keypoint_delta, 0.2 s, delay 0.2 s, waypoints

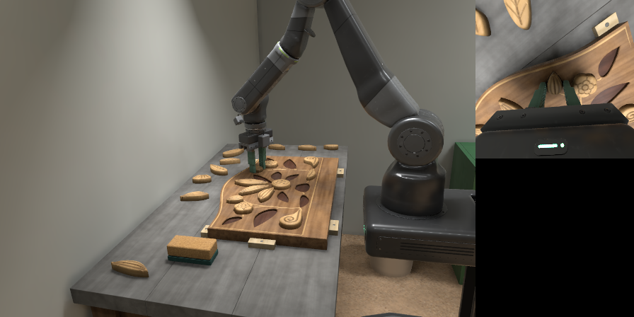R 36 419 1148, 0 100 0, 73 0 68, 34. Base. Camera 1259, -2 32 95, 100 7 0

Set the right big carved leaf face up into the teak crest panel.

R500494500497500497503500503 B500500500
